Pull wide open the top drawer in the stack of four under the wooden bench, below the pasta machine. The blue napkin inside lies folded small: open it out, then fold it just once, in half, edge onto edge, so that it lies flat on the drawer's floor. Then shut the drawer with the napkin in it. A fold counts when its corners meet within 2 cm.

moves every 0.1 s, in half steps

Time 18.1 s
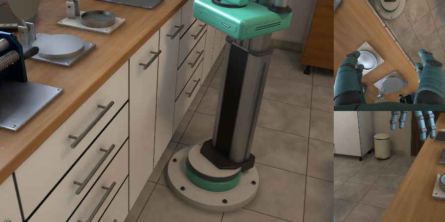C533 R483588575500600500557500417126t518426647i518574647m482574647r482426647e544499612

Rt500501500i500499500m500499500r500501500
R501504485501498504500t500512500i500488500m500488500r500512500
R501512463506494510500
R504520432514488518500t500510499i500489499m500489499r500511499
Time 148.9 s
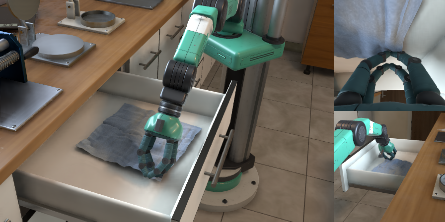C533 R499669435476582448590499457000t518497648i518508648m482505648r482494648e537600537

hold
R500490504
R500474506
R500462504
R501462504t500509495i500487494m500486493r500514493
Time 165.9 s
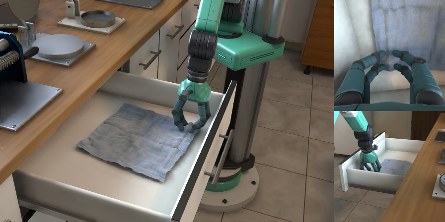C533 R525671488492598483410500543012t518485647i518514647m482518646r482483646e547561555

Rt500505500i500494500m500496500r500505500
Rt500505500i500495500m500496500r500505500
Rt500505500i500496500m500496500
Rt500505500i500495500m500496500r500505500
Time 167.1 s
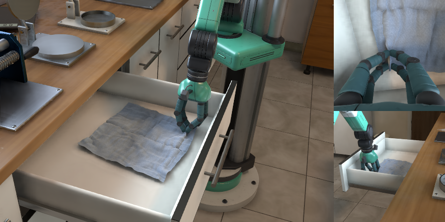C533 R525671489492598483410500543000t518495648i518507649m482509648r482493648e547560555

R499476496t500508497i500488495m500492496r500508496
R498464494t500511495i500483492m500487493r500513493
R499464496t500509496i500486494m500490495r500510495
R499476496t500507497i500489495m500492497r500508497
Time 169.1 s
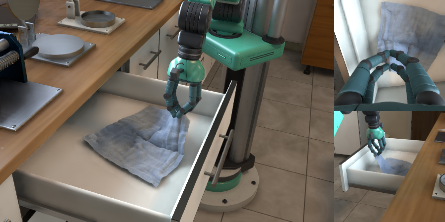C533 R515645468491598481410500543000t518496648i518506649m482509648r482493648e543568550

R455494410479500508500
R455510412471500509500
R458524413466500511500
R461538423468500512500
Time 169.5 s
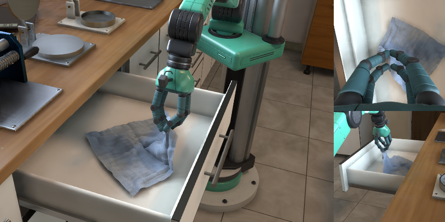C533 R508645453487594469410502543000t518496648i518506649m482509648r482493648e539581543

R468544435472500511500
R474544450478500509500
R482540464483500507500
R489524478
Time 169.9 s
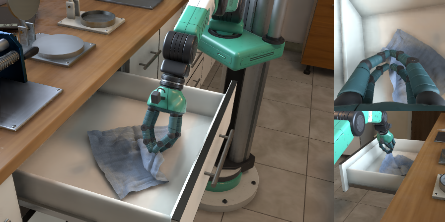C533 R501654440481586452409504542000t518496648i518506649m482509648r482493648e538589540

hold
hold
hold
hold
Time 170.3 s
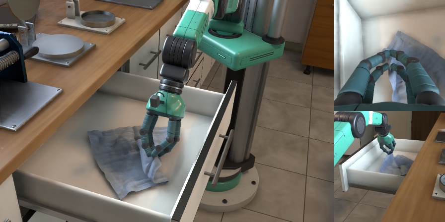C533 R501655438481585451409504542000t518496648i518506649m482509648r482493648e537591540

hold
R500500500
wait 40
R514488508502498495500
R528474517507498491500
R541464527512498487500
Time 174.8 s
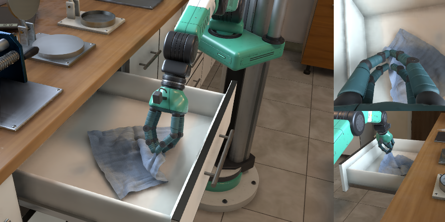C533 R504652440484587453409506541000t518496648i518506649m482509648r482493648e538588540

R546468536516498485500
R547476544521496481500
R546486551522496481500
R539500556525498482500
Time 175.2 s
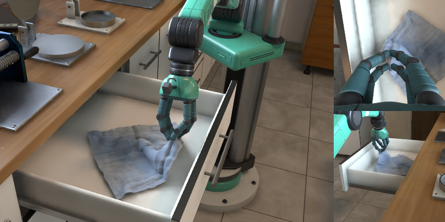C533 R512648448494593463409510541000t518496648i518506649m482509648r482493648e540582542

R532508556524498484500
R528512556521498488500
R525514553520498490500
R521514548517498493500
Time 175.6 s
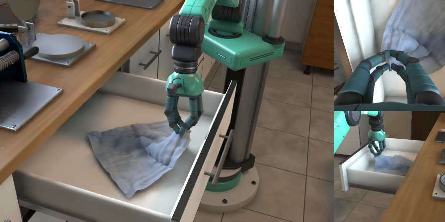C533 R519651460503598478410512541000t518496648i518506649m482509648r482493648e540578545

R514512537515500494500
R509508522
R503504507504500499500
hold
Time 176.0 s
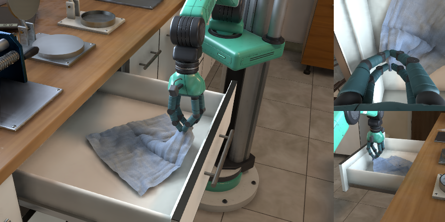C533 R521652465505598483410512542000t518496648i518506649m482509648r482493648e541576545

hold
hold
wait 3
R505512519501500502500
R511522539501498504500
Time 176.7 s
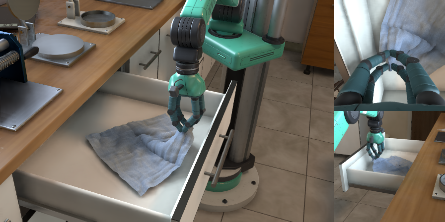C533 R521654466505599484410511542000t518496648i518506649m482509648r482493648e541575546

R517530554501496504500
R516532558502496506500
R514536559502496506500
R512534560
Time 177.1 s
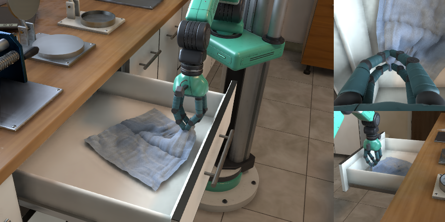C533 R524660478502599485408508539000t518496648i518506649m482509648r482493648e543566551

R507532557501498504500
R503530557501498504500
R502526549501496502500
R501522542
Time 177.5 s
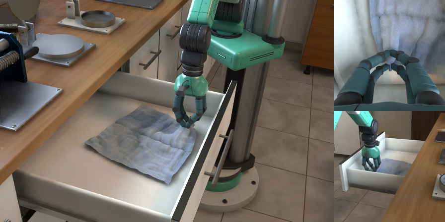C533 R525666488500599485408506538000t518496648i518506649m482509648r482493648e544561555

R499512524
hold
hold
R500500500
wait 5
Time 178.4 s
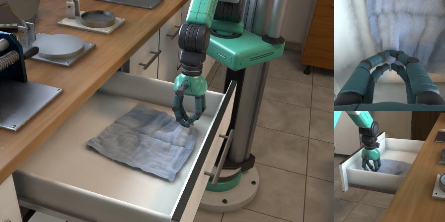C533 R524667490501599485408506538000t518496648i518506649m482509648r482493648e544559557

R504502500499502496500
R511506502498502490500
R516508502496504484500
R519510504497504482500
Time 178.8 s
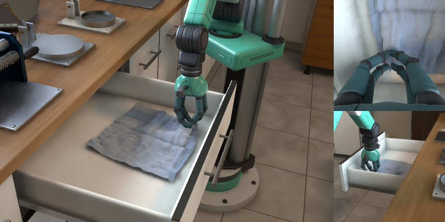C533 R526668490506599484409512539000t518496648i518506649m482509648r482493648e543560557

R516508502498504484500t500510495i500485493m500488495r500511495
R513508501498504488500t500507497i500488495m500492497r500508497
R507504502i500489495
hold
